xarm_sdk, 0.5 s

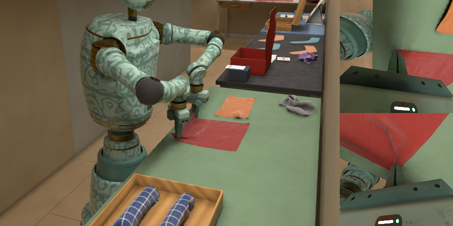R 338 -131 826, 0 1 -100, 71 -70 -1, 2. L 342 103 825, 0 1 -100, 100 -3 0, 2. Base. Camera 805 -1503 1512, -32 87 -38, 94 34 0
right.set_servo_cartesian([338.5, -130.7, 826.4, -179.5, -0.5, 45.2])
right.set_gripper_position(17)
left.set_servo_cartesian([342.5, 103.2, 825.2, 180.0, -0.4, 88.5])
left.set_gripper_position(14)
base.move(0.0, 0.0, 0.0)

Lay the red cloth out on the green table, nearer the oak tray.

right.set_servo_cartesian([334.9, -132.9, 824.1, -179.8, -0.1, 45.0])
left.set_servo_cartesian([337.6, 103.7, 823.9, 180.1, -0.1, 88.5])
left.set_gripper_position(10)
base.move(0.1, 0.0, 0.0)
